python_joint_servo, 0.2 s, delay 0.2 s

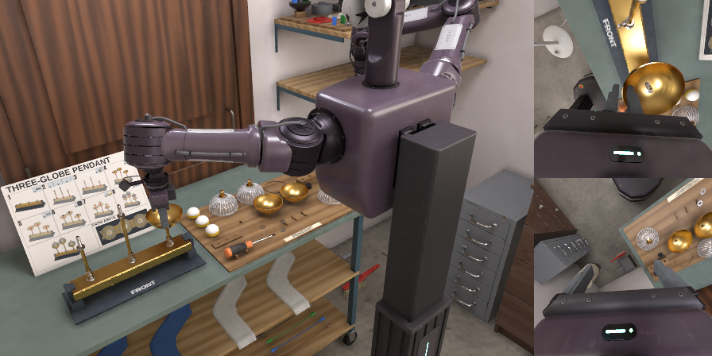R joints -24 129 23 109 -76 32 156, 424 -369 365, -7 -3 -100, 48 88 -6, 110. L joints 108 63 -124 92 -71 7 5, 480 395 199, 0 0 -100, 92 -38 0, 14. Torso joints 856. Base. Camera -572 752 933, 72 -50 -49, -59 -81 -4
right.servo_j([-0.412, 2.250, 0.397, 1.903, -1.324, 0.554, 2.728])
right.gripper.move(0.110)
left.servo_j([1.876, 1.096, -2.164, 1.600, -1.245, 0.130, 0.089])
left.gripper.move(0.014)
torso.move(0.856)
base.move(0.000, 0.000, 0.000)

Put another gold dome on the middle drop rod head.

right.servo_j([-0.412, 2.248, 0.396, 1.905, -1.323, 0.552, 2.729])
left.servo_j([1.894, 1.099, -2.172, 1.607, -1.253, 0.135, 0.091])
left.gripper.move(0.020)
torso.move(0.857)
